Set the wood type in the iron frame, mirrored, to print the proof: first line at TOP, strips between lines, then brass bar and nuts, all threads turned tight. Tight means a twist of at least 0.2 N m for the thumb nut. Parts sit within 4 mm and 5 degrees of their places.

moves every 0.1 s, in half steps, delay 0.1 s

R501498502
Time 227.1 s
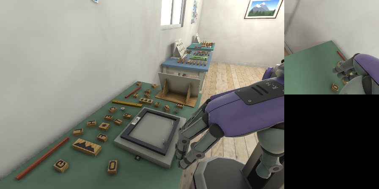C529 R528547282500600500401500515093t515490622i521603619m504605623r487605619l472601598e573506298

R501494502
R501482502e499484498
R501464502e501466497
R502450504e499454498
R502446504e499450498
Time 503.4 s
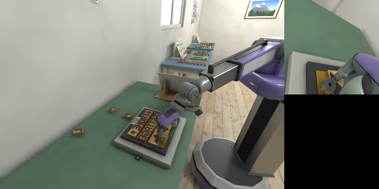C529 R524617367499600500411499455016t516524621i515574623m506536586r492531578l482532570e568562394

R462498459i500498500
R507498458
R526496455i500502500
R527498452t509503501
R550498478t515508501i500501500
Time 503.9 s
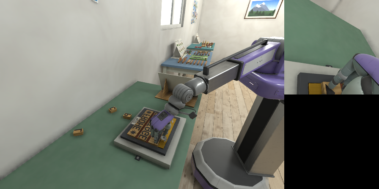C529 R519617358500600501411500455025t502513622i515570623m506536586r492531578l482532570e565562384

R567498516t515516499
R543498543t504506499
R497498547t499501500
R476498549t497498500
R474498554t497498500
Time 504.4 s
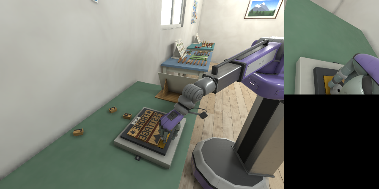C529 R528617361499600500411499455014t518526622i517574623m506537586r492531578l482532570e573562389

R457498525i498491500
R439498482i500491499
R462498459i500498500
R506498461
R522498477i500502500
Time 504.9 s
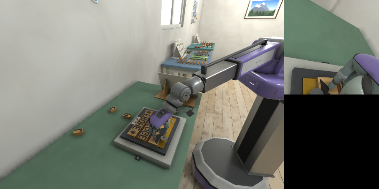C529 R517617362500600501411500455015t510522622i515569623m506537586r492531578l482532570e563562388

R514498488t508502500i500501500
Rt512505500
Rt513507500
Rt514510500
Rt514513499
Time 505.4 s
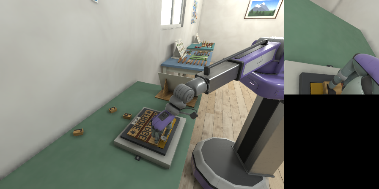C529 R519617360499600501411500455022t509516622i515571623m506537586r492531578l482532570e564562387

Rt512515498
Rt509517497
R502498487t505519497
R504498469t502519496
R525498474t500517496
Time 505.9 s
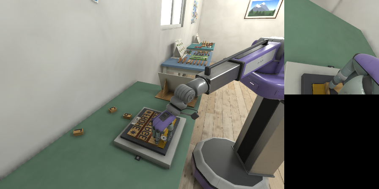C529 R520617358500600500411500455016t523522623i515571623m506537586r492531578l482532570e565562384

R558498508t496507498
R558496537t493494502
R517496545t493490503
R483498545t495491502
R479500554
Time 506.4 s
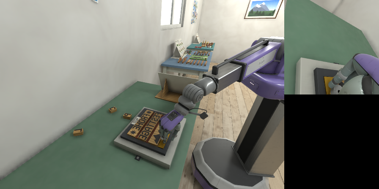C529 R528617360499600500411499455010t517529621i516572623m506537586r492531578l482532570e573562388

R470498541
R443498503i499491499
R447498467t500499500
R485498458i500499500
R521498458i500502500
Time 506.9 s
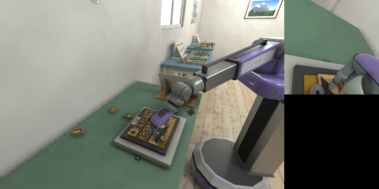C529 R517617363500600501411500455015t513523622i515569623m506537586r492531578l482532570e563562389

R524498451
R537498462t512505500
R562498497t515514500
R556498534t508511499
R517496545t500502500
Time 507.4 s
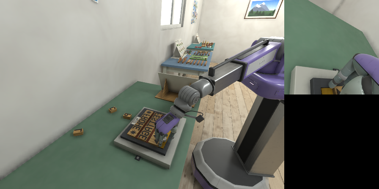C529 R525617356499600501411500455016t516523622i515571623m506537586r492531578l482532570e570562384

R484498547
R479498554t497498500
R470498543i498494499
R444498505i499490499
R445498468i500495500
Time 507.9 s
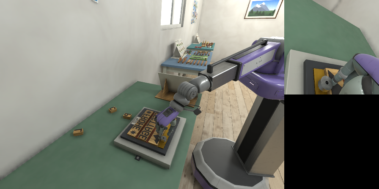C529 R522617367499600500411500455015t515524622i515572623m506537586r492531578l482532570e566562393

R485498458i501500500
R520498456
R525498448i500501500
R535498463t512505500
R563498499t516514500
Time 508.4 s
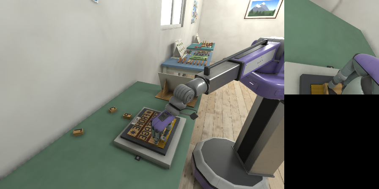C529 R519617358500600501411500455026t503513622i515571623m506537586r492531578l482532570e565562385

R556498534t508511499
R517496545t500502500
R484498547t497499500
R479498554
R469498544
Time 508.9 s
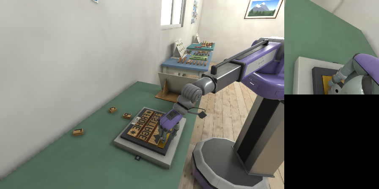C529 R526617363499600500411499455017t516525622i516578623m506537586r492531578l482532570e571562392

R444498505i499491499
R445498468
R487498457i500499500
R520496456i500501500
R523496449
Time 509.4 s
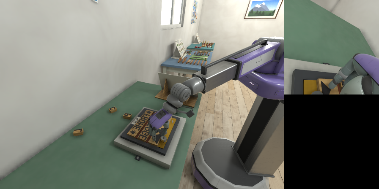C529 R518617361500600501411500455017t507521622i515570623m506537586r492531578l482532570e564562387

R535498463t512505500i500501500
R563498499t516514499
R556500534t508512498
R517498545t500503500
R484498547t497499501
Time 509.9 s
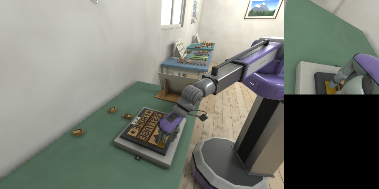C529 R528617359499600500411499455013t518526621i515571623m506537586r492531578l482532570e573562388

R480498556
R469498544i499494499
R443496503i499489500
R444496466i500496500
R485498458
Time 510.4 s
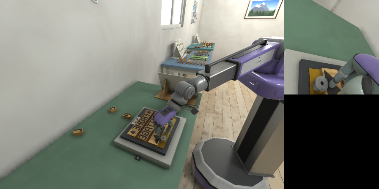C529 R520617366499600500411500455014t515524622i515571623m506536586r492531578l482532570e566562393

R521498458i500501500
R526498450
R537498462t513501500
R569498493t522503501
R559498518t529507502
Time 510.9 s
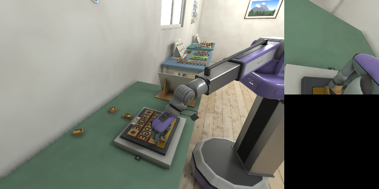C529 R522617357500600500411500455021t500517621i515571623m506536586r492531578l482532570e570562385

R501500531t511505500
R462502527t500501500
R472500515t496499500
hold
Ri500502500
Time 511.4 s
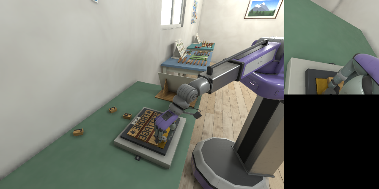C529 R523617361499600500411500455013t517525622i515569623m506536586r492531578l482532570e568562388

hold
Rt499501500i500497499
R501500502499504498500t499504500i500493499
R501502502499506498500i500494499
R501500502499508498500t500504500i500499500
R501500502500508500500t500505499i500499500
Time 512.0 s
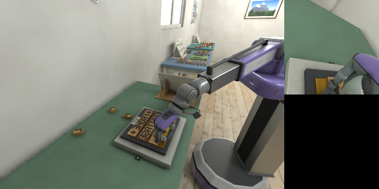C529 R522617361500600500409500458010t515526622i515566622m506536586r492531578l482532570e568562388

R501500502500508500500t502519494i502484496m500499497r500499496l501500498
R501500502500510500500t504531487i505471490m500498496l502499496
R501500502500514500500t505534484i506467486m500498496r500499496
R501500502500518500500t504534484i506466486m500498496r500499496l502499496
R501500502500520500500m500498496r500499496l501499496
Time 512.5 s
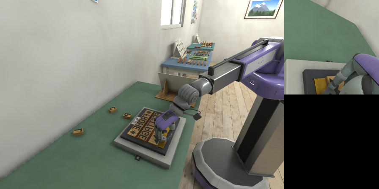C529 R523617361500600499406500467005t515529621i516564622m506535583r492530575l483531566e569562386

R501500502500522500500t505534483m500499496r500499496l501499496
R501500502502524499500m501499496r500499496l501499496
R500500500502524499500m501499496r500499496l501500497
R500500500500524500500t508534483m500499496r500499496l501500497
R499500503500524500500m500499496r500499496
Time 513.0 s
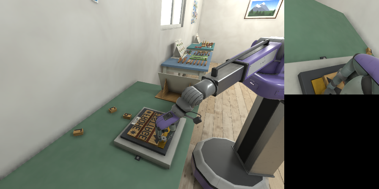C529 R523617361500600500401500487003t511529621i517563622m507533576r492529569l484530560e571562381

R499500503500524500500m500499496r500499496l500500498
R501500502500520500500
R501500502502518499500t512535482m500500497r499500497l500501499
R499500503502516499500
hold
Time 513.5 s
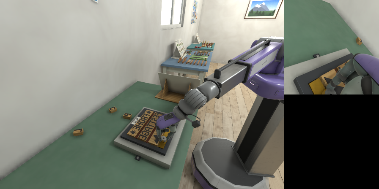C529 R522617361500600500400500505002t510530621i518562622m507532571r492528565l483530557e571562376

R502500504500504500500t514535482i504469486m500501499r500501498
hold
hold
R500500504501508497500t515535482i504469487
R500500504499518498500
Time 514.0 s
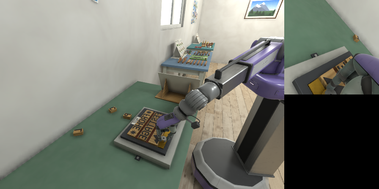C529 R522617361499600500400499508003t510530621i517562622m507533570r492529564l483531557e571562376

R502500504500522500500
R501502502500522500500t515535482
R501502502502522499500
R499500503502522499500
R499500503499522498500t516535482
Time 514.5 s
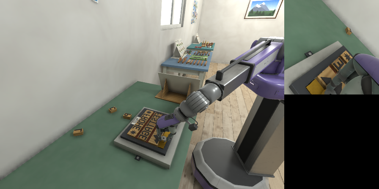C529 R522617361499600500403499524003t511530621i517562622m507533570r492529564l483531557e571563372

R501502502499520498500
R501502502502514499500t517536481
hold
hold
R501498502500500500500
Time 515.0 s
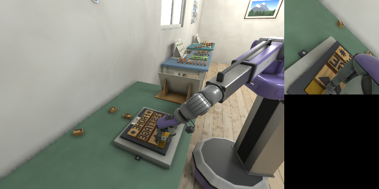C529 R522617361499600500407499536003t512529621i517562622m507533570r492529564l483531557e570563369

hold
hold
hold
R501500502500494500500t513532485i503473490
R501500502499488498500t507514496i501488497r500500499
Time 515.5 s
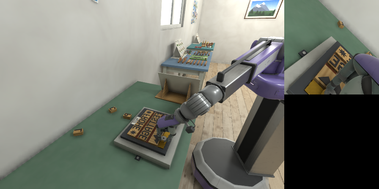C529 R522617361499600500406499535003t513529621i517562622m507533570r492529564l483531557e570563369

R501502502499482498500t499500500i500501500r500500499l499500500
R498502501500480500500t499499500r499500500l499500500
R501500502500482500500r499500500l501500500
R501498502499484498500t500500499i500501500r500500501l501500500
R501488502497486499500t500499499i500502500r501500500
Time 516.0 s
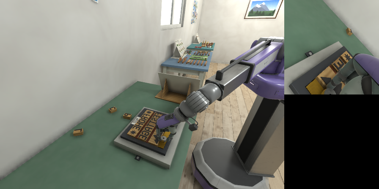C529 R522617361500600500402500518007t513527622i517565623m507533570r492529565l483531556e571562373

R502478504498490501500t501494499i500507500m500500504r500500503l500500502
R508470516500500500500t502490500i499512501m500501510r500501505l500499506
R516468535500510500500t502489500i499514500m500502511r499501505l500501507
R529476564500522500500t501493501i498511500m499502510l500501510
R543488590500532500500i499505500m499502507r500501503
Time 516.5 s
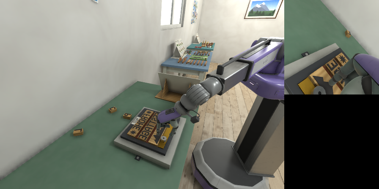C529 R525611368500600500402500521026t515516621i516580623m507534581r492530571l483531563e574557379

R551496606500538500500i499501500m499502505r500501503l500501505
R555500613500540500500i499499500r500501503l500502504
R555502613502542499500m500501502r499501503l500501502
R554502616502542499500i500499500r499501503l500501502
R554504616502542499500l500500502
